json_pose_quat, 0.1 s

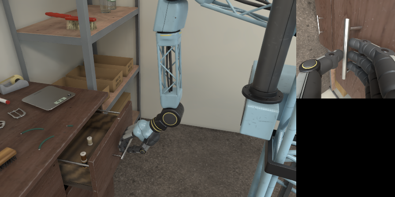R 92 656 85, -11 66 -74, -12 73 67, 7, tips 0 -16 176, 30 14 178, 0 14 178, -30 14 178. Camera -624 248 806, 79 35 -50, 40 -91 0
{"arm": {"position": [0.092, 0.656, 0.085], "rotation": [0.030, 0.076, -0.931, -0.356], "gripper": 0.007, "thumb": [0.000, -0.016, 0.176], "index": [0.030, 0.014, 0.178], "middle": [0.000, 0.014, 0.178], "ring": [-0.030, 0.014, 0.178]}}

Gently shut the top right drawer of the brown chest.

{"arm": {"position": [0.085, 0.696, 0.086], "rotation": [0.031, 0.075, -0.930, -0.358], "gripper": 0.000, "thumb": [0.000, 0.012, 0.161], "index": [0.030, 0.000, 0.172], "middle": [0.000, 0.000, 0.172], "ring": [-0.030, -0.002, 0.172]}}
